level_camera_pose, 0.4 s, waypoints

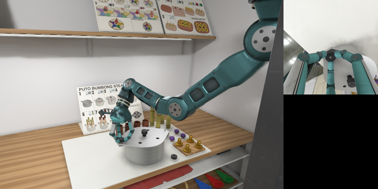R -85 446 790, 0 100 0, 63 0 78, 25, tips 0 -21 152, 18 10 151, -18 10 152. Base. Camera 573, 1 28 96, 100 -2 0
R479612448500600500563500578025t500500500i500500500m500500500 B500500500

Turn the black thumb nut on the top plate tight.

R479611448501600500600499496008t500514493i483490490m518489490
